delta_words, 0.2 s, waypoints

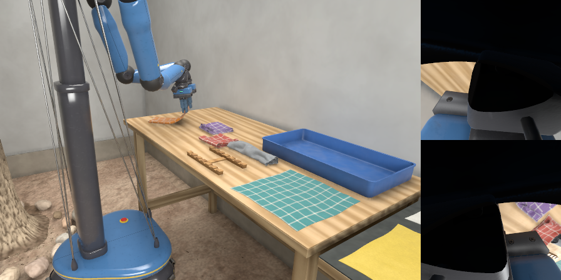R -131 392 1635, 12 99 1, 98 -12 -17, 6. L -116 389 1731, 12 99 -3, -98 12 17, 6. Base. Camera 478, 0 32 95, 100 -1 0

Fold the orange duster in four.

R left 3 up 19 tipnear 1 ccw 1 tipright 2 close 1 L left 5 up 19 away 1 tipnear 1 ccw 1 tipright 3 close 6 B500500500
